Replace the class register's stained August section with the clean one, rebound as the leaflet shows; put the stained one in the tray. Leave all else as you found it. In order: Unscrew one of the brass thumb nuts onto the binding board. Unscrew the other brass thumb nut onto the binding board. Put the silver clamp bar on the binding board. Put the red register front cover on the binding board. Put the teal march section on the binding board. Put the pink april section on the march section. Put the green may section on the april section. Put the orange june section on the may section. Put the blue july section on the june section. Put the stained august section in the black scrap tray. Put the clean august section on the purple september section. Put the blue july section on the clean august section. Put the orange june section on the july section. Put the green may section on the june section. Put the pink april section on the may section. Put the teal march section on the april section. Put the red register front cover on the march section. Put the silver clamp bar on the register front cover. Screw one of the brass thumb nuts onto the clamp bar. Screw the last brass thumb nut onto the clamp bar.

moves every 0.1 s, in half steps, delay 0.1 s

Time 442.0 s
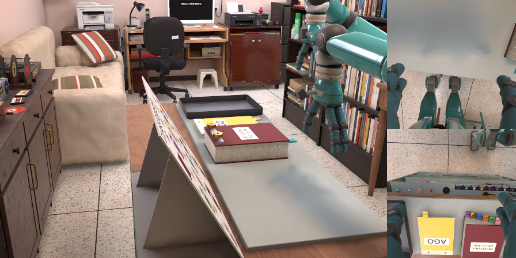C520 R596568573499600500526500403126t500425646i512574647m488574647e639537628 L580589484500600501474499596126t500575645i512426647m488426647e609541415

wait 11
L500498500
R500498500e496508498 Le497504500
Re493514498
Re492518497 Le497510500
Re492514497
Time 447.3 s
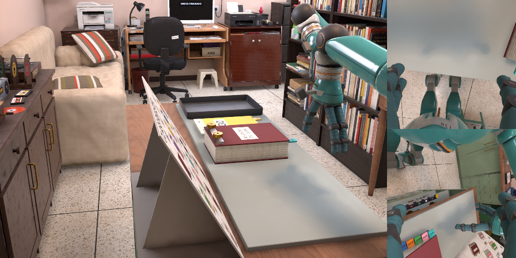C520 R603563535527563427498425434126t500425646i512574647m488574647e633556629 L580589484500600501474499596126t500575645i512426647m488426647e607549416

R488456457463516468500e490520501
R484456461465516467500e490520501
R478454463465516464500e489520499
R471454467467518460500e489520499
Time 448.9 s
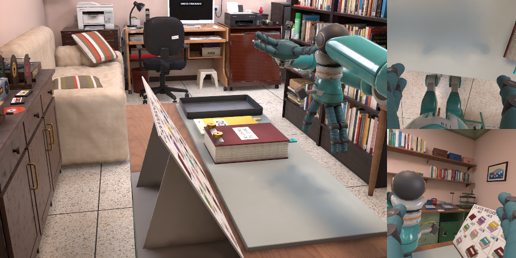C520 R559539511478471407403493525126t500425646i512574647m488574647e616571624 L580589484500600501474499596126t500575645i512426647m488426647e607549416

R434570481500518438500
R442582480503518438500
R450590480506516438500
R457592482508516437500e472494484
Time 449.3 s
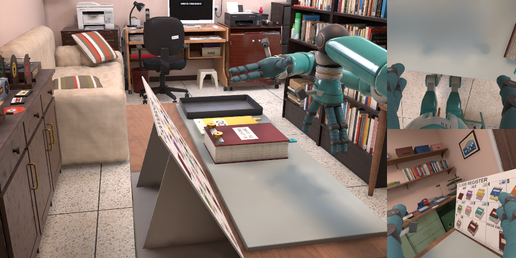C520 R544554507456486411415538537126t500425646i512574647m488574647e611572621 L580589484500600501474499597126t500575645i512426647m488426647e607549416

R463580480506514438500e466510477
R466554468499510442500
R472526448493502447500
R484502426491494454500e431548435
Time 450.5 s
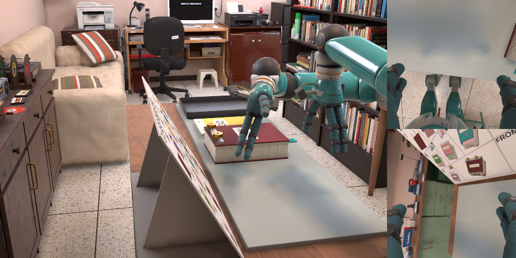C520 R537582465478546414478583551126t500425646i512574647m488574647e576582581 L580589484501600501474499597126t500575645i512426647m488426647e607549416

R514542468537490488500e482450441
R514534477537490488500e485448438
R512524484537490491500e490446441
R512518492536492495500e494444446
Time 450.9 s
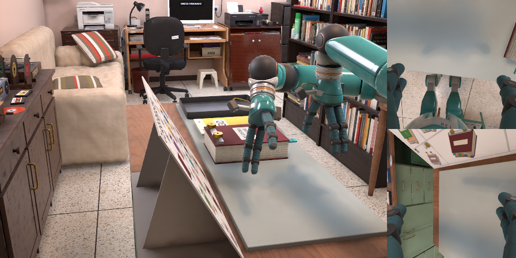C520 R540591459490568427480570568126t500425646i512574647m488574647e572571567 L580589484500600501474499596126t500575645i512426647m488426647e607549416

R511510498534494496500e500442452
R511504506534496496500e502448455
R509496513533496497500e504448459
R509494519530498497500e509448465 Le500498500
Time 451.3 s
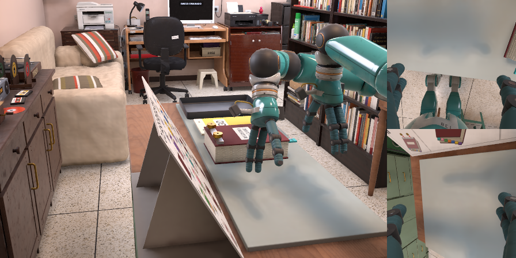C520 R543595458498587450479548585126t500425646i512574647m488574647e571560556 L580589484500600501474499597126t500575645i512426647m488426647e607549416

R509488522530500497500e513448472
R510486526528500499500e511452471
R508482527526500499500e514456479
R506478527523502498500e514460482
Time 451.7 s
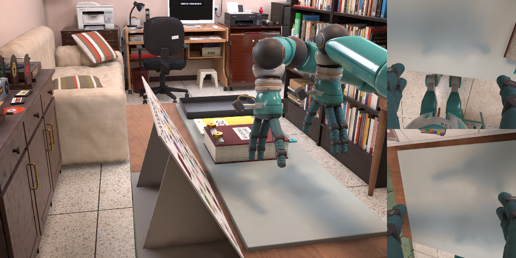C520 R545593464500596471479529593126t500425646i512574647m488574647e573549549 L580589484500600501474499597126t500575645i512426647m488426647e607549416

R506478527521504500500e514464485
R504478526518504500500e514464485
R504478523517502498500e514470485
R505478520516502499500e513474488
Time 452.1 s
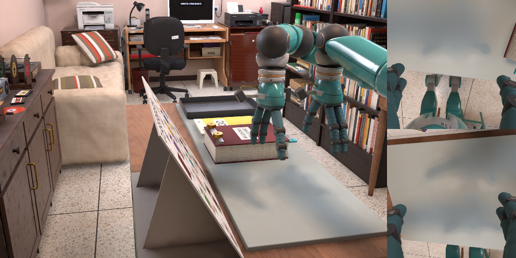C520 R546589470500599486481513597126t500425646i512574647m488574647e576540546 L580589484500600501474499597126t500575645i512426647m488426647e607549416

R503482519514502501500e512476489
R502482517511502501500e510480493
R504484513508502500500e507486496
R504490510506502500500e506488497
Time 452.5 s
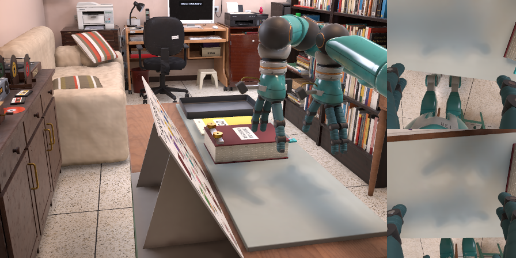C520 R547585474500600497483503598126t500425646i512574647m488574647e579535544 L580589484500600501474499597126t500575645i512426647m488426647e607548416

R501492507504502499500
R500494506
hold
R500500500
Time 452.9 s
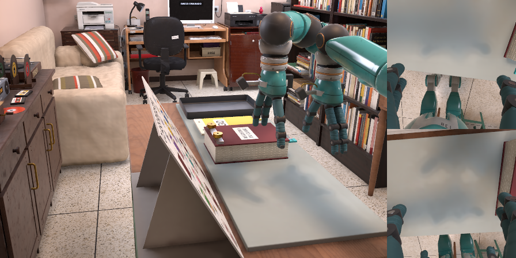C520 R547583476501600500484500599126t500425646i512574647m488574647e580533543 L580589484500600501474499597126t500575645i512426647m488426647e607549416

hold
hold
Rt500507500i500494500m500494500 L499490484500492500500t500493500i500507500m500507500e511482485
Rt500512500i500488500m500488500 L500482465500482500500t500488500i500512500m500512500e520468471
Rt500511500i500489500m500489500 L503484438500466500500t500489500i500511500m500511500e528474448
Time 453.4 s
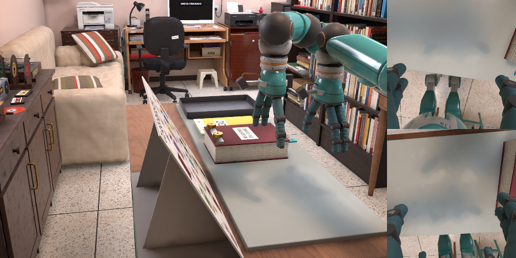C520 R547583476501600500484500599123t500429646i512570647m488570647e580533543 L580588481500600501470499595123t500571646i512431647m488431647e608547415

Rt500509499i500490499m500490499 L504490415500452500500t500491500i500511500m500511500
R499500499501500501500t500507500i500489500m500489500 L504494400500444500500t500493500i500511500m500511500
Rt500506500i500489500m500489500 L503496393500442497500t500494500i500511500m500511500
R500500500t500506500i500488500m500488500 L504496391500440497500t500494500i500511500m500511500
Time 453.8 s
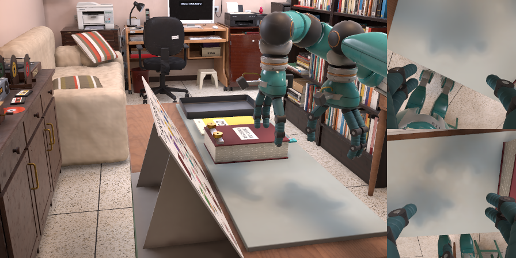C520 R547583476500600500484500599097t500441646i512555647m488555647e580533543 L581586462500600501437499578096t500559646i512445647m488445647e615544401

Rt500506500i500489500m500489500 L504498391499440499500t500494499i500511497m500511497
Rt500507500i500489500m500489500 L506498390497440500500t500493500i500511493m500511493
Rt500508500i500488500m500488500 L504498388499440499500t500492500i500512487m500512487
Rt500509500i500488500m500488500 L503498390500440500500t500491497i500512487m500512487
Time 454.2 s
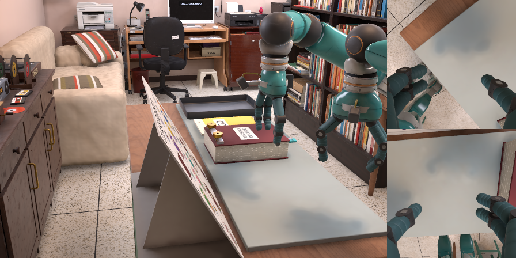C520 R547583476500600500484500599076t500449646i512542647m488542647e580533543 L582585438500600501409500542074t500551646i512460642m488460642e627544384

Rt500509500i500488500m500488500 L503498393500442500500t500491494i500511491m500511491e560498454
Rt500509500i500490500m500490500 L504496400497444500500t500491490i500510496m500510496
Rt500510500i500495500m500495500 L505496410497450500500t500488487i500509499m500509499
Rt500512500i500496500m500496500 L504498429499462499500t500489489i500506499m500506499
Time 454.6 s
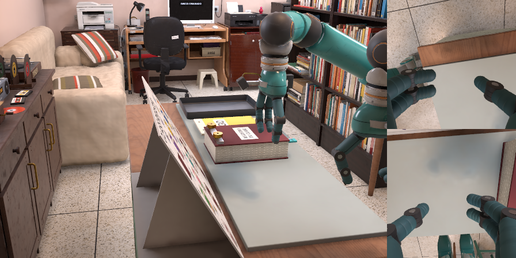C520 R547583476500600500484500599051t500460646i512528647m488528647e580533543 L582585415500600501400500499047t500538638i512474631m488474631e639545374

Rt500512500 L501500453500474500500t500492494
Rt500509498i500491498m500491498 L501500477t500494498i500501500m500501500
Rt500503500i500499500m500499500 L500500494499496499500t500495500
Rt500501500 Lt500495500
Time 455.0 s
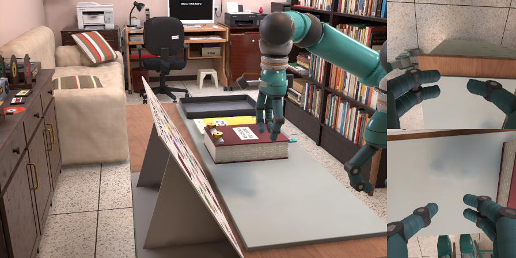C520 R547583476500600500484500599033t500473645i512523646m488523646e580533543 L583585407500600501401500483032t500527629i512478631m488478631e645545370

Lt500495500i500501500m500501500
Lt500498500
Lt500498499i500503499m500503499 B501498500
Lt500499500i500499500m500499500 B502493500
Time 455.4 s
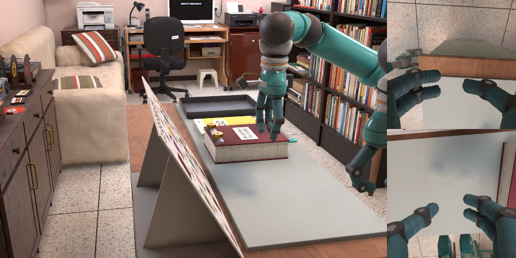C520 R547583476500600500484500599035t500473645i512525647m488525647e580533543 L582585407501600501402501483027t500523629i512479631m488479631e644545370

Lt500500501i500499500m500499500 B503488500
B504484500
Lt500501500 B505480500
B505476501
